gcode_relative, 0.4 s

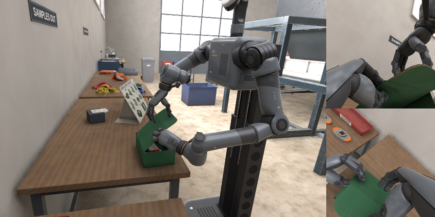R 435 46 220, -30 -1 -95, 95 3 -30, 65, tips 17 7 124, 27 88 125, 6 89 124, -16 89 121. L 459 111 159, 23 -93 -28, -81 -2 -59, 1, tips 18 -35 123, 24 -52 123, 6 -54 125, -13 -56 122. Base. Camera 671 975 563, -24 -92 -30, -97 24 4

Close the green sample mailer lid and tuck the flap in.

T1 G91 G1 X-9.7 Y0.1 Z-13.8 A0.0 B-5.4 C-0.1 S69.7
T1 M100 (thumb) 0.8 -2.3 -0.8
T2 G91 G1 X1.3 Y0.4 Z-1.0 A-0.6 B9.0 C0.2 S0.0
T2 M100 (thumb) 1.3 -0.9 -0.3
T2 M100 (index) 0.5 -4.6 2.3
T2 M100 (ring) 0.3 1.0 -0.4
